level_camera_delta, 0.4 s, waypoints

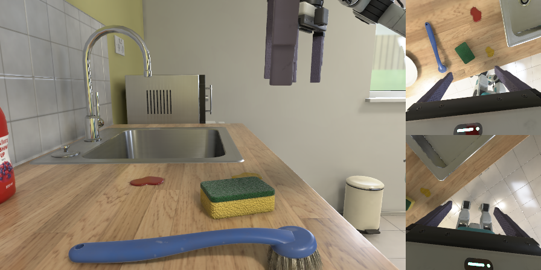R 257 -18 706, 0 100 0, 71 0 71, 128. L 102 -17 387, 0 100 8, 17 -8 98, 128. Camera 1085, 0 18 98, 100 1 0

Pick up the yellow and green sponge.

R500500500 L445609489491450498500
